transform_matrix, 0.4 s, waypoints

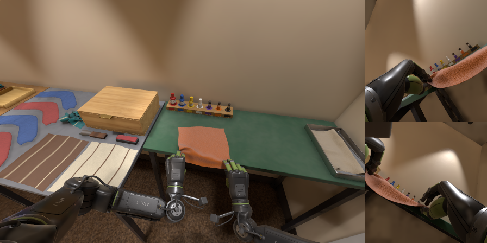R 471 -110 10, 93 20 -30, 29 7 95, 8, tips 15 34 124, 24 58 125, 6 54 125, -10 40 66, -22 39 60. L 480 90 10, 87 13 -48, -47 -7 -88, 0, tips 16 -38 126, 24 -51 126, 7 -50 127, -10 -43 56, -22 -42 50. Base. Head 10 42. Camera 104 14 566, 73 13 -67, 18 -98 0
right matrix: -0.216 0.294 0.931 0.471 0.976 0.070 0.204 -0.110 -0.005 0.953 -0.303 0.010; gripper: 0.008; thumb: 0.015 0.034 0.124; index: 0.024 0.058 0.125; middle: 0.006 0.054 0.125; ring: -0.010 0.040 0.066; little: -0.022 0.039 0.060
left matrix: 0.148 -0.473 0.869 0.480 -0.989 -0.066 0.132 0.090 -0.005 -0.879 -0.478 0.010; gripper: 0.000; thumb: 0.016 -0.038 0.126; index: 0.024 -0.051 0.126; middle: 0.007 -0.050 0.127; ring: -0.010 -0.043 0.056; little: -0.022 -0.042 0.050
base: 0.000 0.000 0.000
head: 0.176 0.734

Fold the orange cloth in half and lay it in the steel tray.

right matrix: -0.215 0.301 0.929 0.471 0.977 0.072 0.203 -0.111 -0.005 0.951 -0.309 0.009; gripper: 0.000; thumb: 0.015 0.042 0.125; index: 0.024 0.050 0.125; middle: 0.006 0.048 0.125; little: -0.021 0.039 0.060
left matrix: 0.144 -0.486 0.862 0.480 -0.990 -0.065 0.128 0.091 -0.006 -0.871 -0.491 0.010; gripper: 0.001; thumb: 0.016 -0.054 0.120; index: 0.022 -0.044 0.123; middle: 0.006 -0.041 0.122; ring: -0.011 -0.042 0.056
head: 0.178 0.734
